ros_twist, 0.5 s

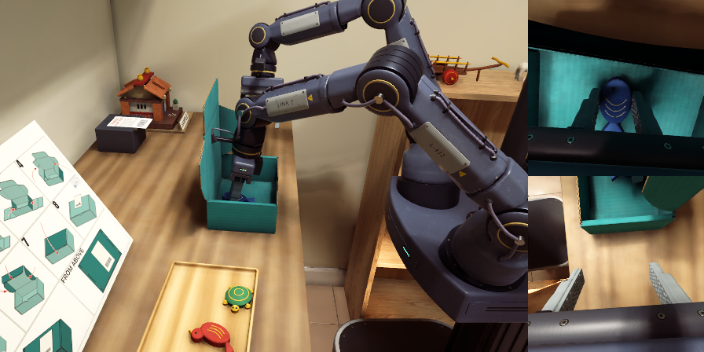R 511 -266 965, 3 38 -93, 100 -7 0, 80. L 576 -68 853, 20 0 -98, -1 -100 0, 37. Base. Camera 567 791 1393, -6 -87 -49, -100 4 5

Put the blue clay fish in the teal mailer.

right_twist: {linear: {x: 0.000, y: 0.000, z: 0.000}, angular: {x: 0.00, y: 0.00, z: 0.00}}
right_gripper: {position: 0.080}
left_twist: {linear: {x: 0.001, y: -0.001, z: -0.005}, angular: {x: 0.01, y: -0.01, z: 0.00}}
left_gripper: {position: 0.049}
cmd_vel: {linear: {x: 0.000, y: 0.000}, angular: {z: 0.000}}
